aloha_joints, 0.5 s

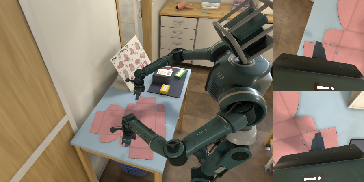R joints 68 27 -82 69 67 -75 40, 579 -170 53, 14 0 -99, 5 -100 0, 0. L joints 67 36 -82 77 67 -75 45, 560 219 51, 15 2 -99, 5 -100 -2, 0. Torso joints 454. Base. Camera 317 850 1019, 19 -74 -65, -98 -20 -6
[1.177, 0.625, -1.430, 1.342, 1.161, -1.314, 0.788, 0.00, 1.194, 0.476, -1.423, 1.208, 1.172, -1.318, 0.697, 0.00, 0.454, 0.000, 0.000, 0.000]

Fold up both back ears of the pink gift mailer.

[1.112, 0.560, -1.439, 1.218, 1.083, -1.197, 0.808, 0.00, 1.142, 0.376, -1.416, 0.962, 1.143, -1.166, 0.540, 0.00, 0.454, 0.000, 0.000, 0.000]
